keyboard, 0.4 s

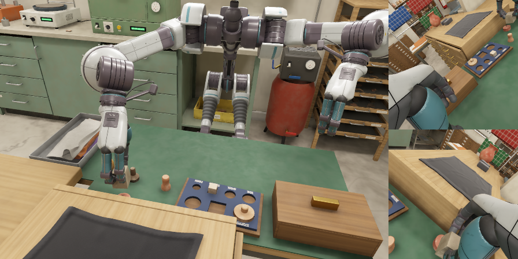R -180 479 560, 0 100 0, -3 0 -100, 32, tips 21 32 153, 30 84 154, 6 85 155. L 391 388 677, 1 100 0, 47 0 88, 49, tips 21 -23 153, 30 -93 155, 6 -93 155. Camera 576, 1 53 85, 100 -3 0

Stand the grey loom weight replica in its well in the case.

R> d46 r1 s11 e3 x15
